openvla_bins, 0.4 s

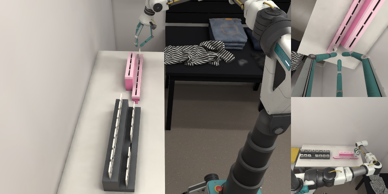R -40 -306 1625, -29 69 67, -96 -24 -17, 21, tips 0 -17 200, 15 8 199, -15 8 199. Base. Camera 1031, 0 -72 -69

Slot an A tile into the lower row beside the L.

125 169 64 128 128 128 31 128 128 128 128 128 128 128 128 128 128 128 128
